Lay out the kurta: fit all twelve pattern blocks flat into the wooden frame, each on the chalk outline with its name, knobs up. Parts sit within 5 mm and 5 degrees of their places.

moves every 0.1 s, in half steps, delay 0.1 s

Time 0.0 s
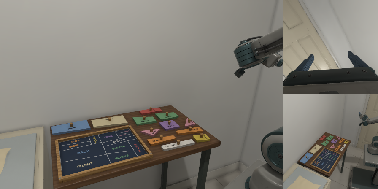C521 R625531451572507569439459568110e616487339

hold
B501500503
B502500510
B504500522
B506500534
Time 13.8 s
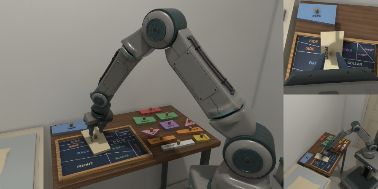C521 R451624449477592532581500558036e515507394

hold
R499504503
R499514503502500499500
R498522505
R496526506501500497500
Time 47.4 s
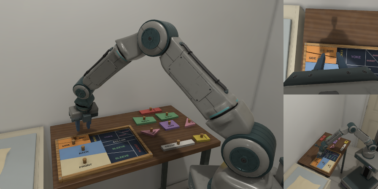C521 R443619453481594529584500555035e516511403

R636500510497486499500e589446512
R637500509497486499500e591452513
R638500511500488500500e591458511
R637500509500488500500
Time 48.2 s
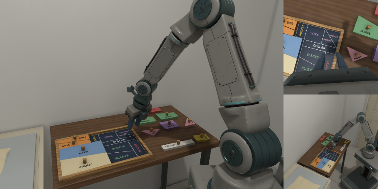C521 R499619456477594524571500570035e554495406

R636500510499488498500
R640500510499488498500e601492494
R643500511500488500500e596494487
R640500510500486500500e593498484
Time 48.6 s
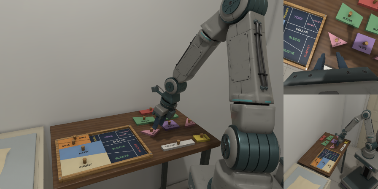C521 R524619458475594521566500575035e570493406

R638500511499486498500
R637502509499488498500
R635508508499488498500
R632514507499488498500
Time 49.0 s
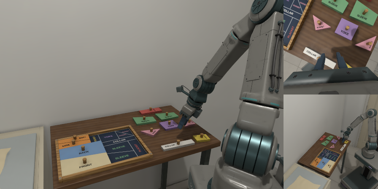C521 R552619460473594519558501581035e590493403

R608522506499490498500
R579528505499492498500
R545526504
R519520503
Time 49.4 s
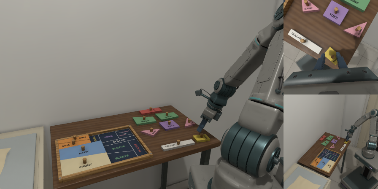C521 R572624461472595516552501585035e608499402

R504512500500500500500
hold
hold
hold
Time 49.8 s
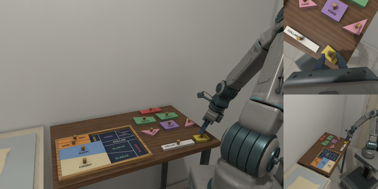C521 R573626461472595516552501585035e609500403

R497512499
R497524499
R498530501
R500524500
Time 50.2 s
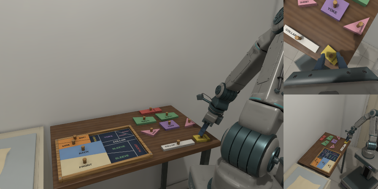C521 R572629461472595516552501585035e609501405

R500516500
R500510500
hold
hold
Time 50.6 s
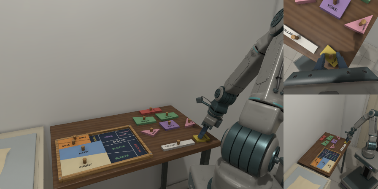C521 R572632461472595516552501585035e610503408

R500500500500500500464
hold
R500500500
hold
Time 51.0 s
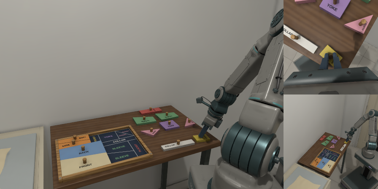C521 R573632461472595516552501585013e610503408

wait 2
R500486500
R497468499
R491450499500502500500
R478442498500506500500
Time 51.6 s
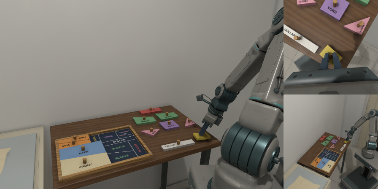C521 R572628461472595516552501585013e609502406

R450448499500516500500
R419460498500524500500
R394478500501532502500
R383492498501536502500e400480510
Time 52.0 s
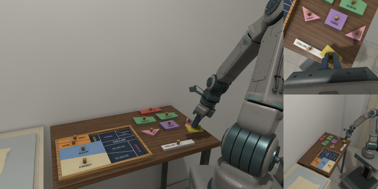C521 R557618461475595521566501575013e593493400

R389498497501534502500e404488513
R398500498500532500500e409492509
R404500498500530500500e411496504
R406500497501530502500e411498499
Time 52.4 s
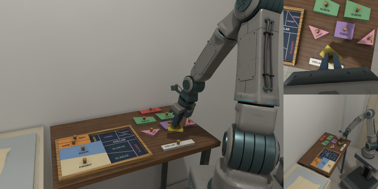C521 R538618461481595526580500560013e578491402

R405498495501530502500e412500497
R403498494500530500500e415504498
R392500494500534500500e413512498
R384500495500538500500e409516498
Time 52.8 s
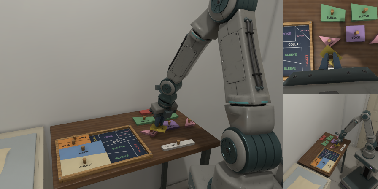C521 R516618460488595530592500539013e556492401

R377500496500540500500e405522495
R372500493501540502500
R370500492501540502500
R370500492500540500500
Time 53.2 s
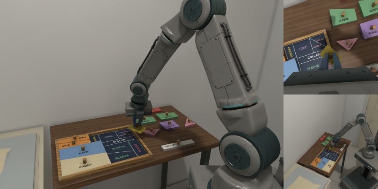C521 R494618459496595532599499514013e541496401

R372500493498542501500
R374500493498542501500
R377500494501540502500e417560508
R383502493501536502500
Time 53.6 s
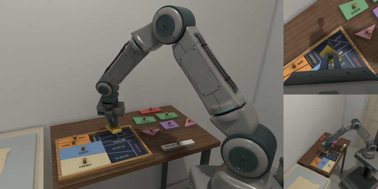C521 R464618457507595531598499481013e518508401

R405510495501530502500
R431518495500522500500
R462528498
R486534502
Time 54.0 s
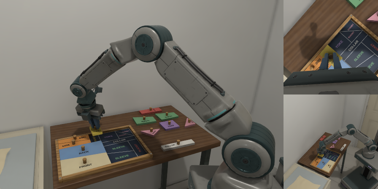C521 R449621456513595530594498465013e508518402

R499532503501500502500
R500522500
R499512498
hold
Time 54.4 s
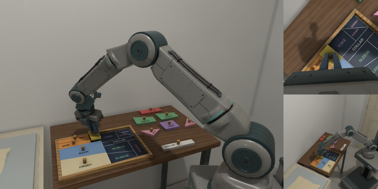C521 R448627456512595530594499465013e504522403

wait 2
R500502500
R503506501
R503508501
R500510500
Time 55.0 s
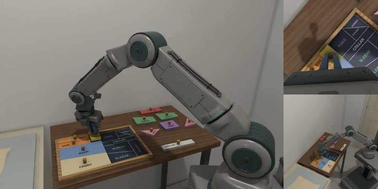C521 R449628456512595530594499465013e504522403

R497510499
R497510499
R497508499
R497508499
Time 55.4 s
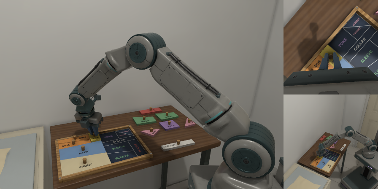C521 R448630456512595530594499465013e503523403

R498508501
R500506500
hold
hold
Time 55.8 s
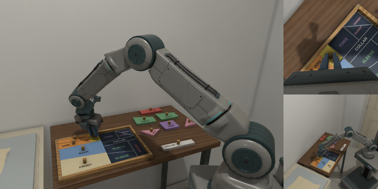C521 R448631456512595530594499465013e503524403

R500502500
hold
R500500500
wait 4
R500500500500500500511
hold
hold
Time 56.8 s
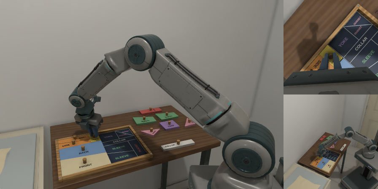C521 R448631456512595530594499465024e503524403

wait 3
R500488500
R503474501
R507458506500498500500
R519452514500492500511
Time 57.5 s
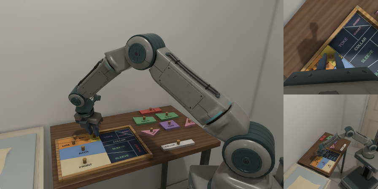C521 R448628456512595530594499465024e504522402

R539454534500480500500
R565466554500468500500
R588482573500458500500
R600492582500452500500
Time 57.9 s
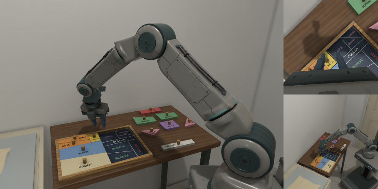C521 R458620465507595532598499481035e516513406

R604498587500448500500
R607500588500448500500e599482564
R606500587500448500500
R608500586499448498500
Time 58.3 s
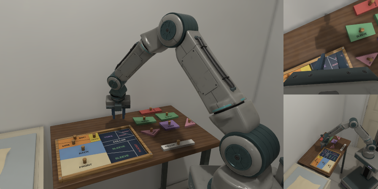C521 R479619483494595531598500518035e536509419

R603506584499448498500
R599516579500452500500
R579524563500462500500
R557528544500472500500
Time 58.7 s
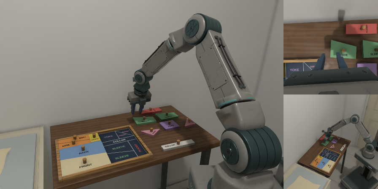C521 R500621499484595527586500551035e556513431

R528526521500484500500
R512520508
R503510501
hold
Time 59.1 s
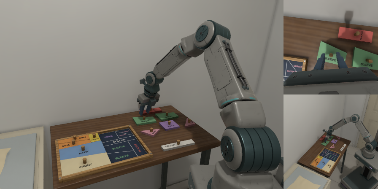C521 R505626504481595525581501559035e560516435

hold
hold
R500512500
R500524500
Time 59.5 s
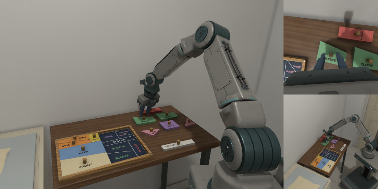C521 R505627504481595525581500559035e560517435

R499528498500498500500
R499524498
R500518500
R501510502
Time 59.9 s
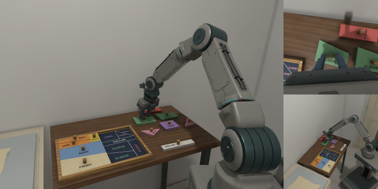C521 R505632503481595525580500560035e559519437

hold
R502500499
R500500500500500500464
hold
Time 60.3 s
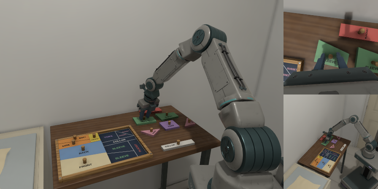C521 R505633504481595525580500560035e559519437

hold
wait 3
R499486498
R499468498e511486489
R499448492e513474480
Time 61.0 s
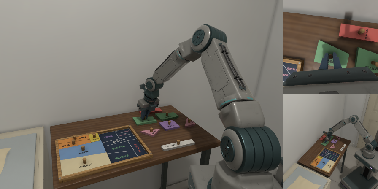C521 R505632504481595525580500560013e559519437

R496440480e512464471
R486444454e502454458
R477458427500498500500e492450449
R469478402500496500500e479450444
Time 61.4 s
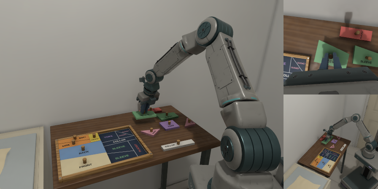C521 R504621499481595525580500560013e561512431

R466492389500496500500e472452440
R463500381499496498500e467458440
R463500381499496498500
R463500381500496500500
